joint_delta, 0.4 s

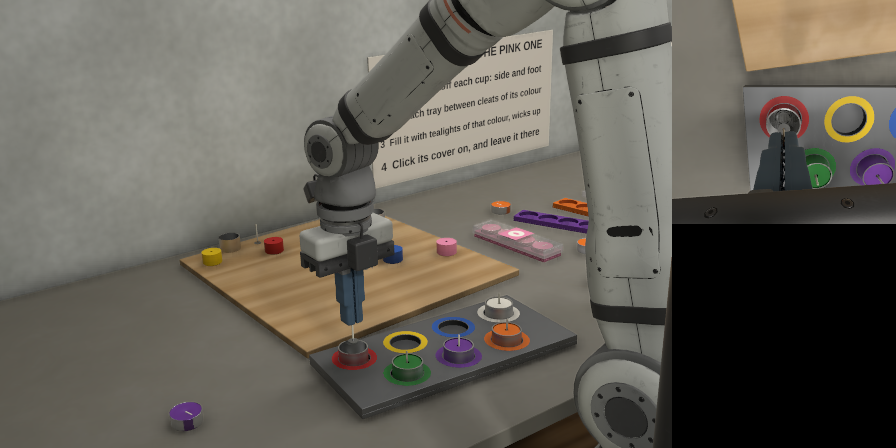R joints -15 6 124 0 50 15, 432 96 83, 0 0 -100, -1 -100 0, 1. Torso joints 351. Base. Camera -315 558 529, 81 -48 -35, -53 -84 -6

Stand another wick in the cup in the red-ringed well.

R500514511500475500501 B500500500
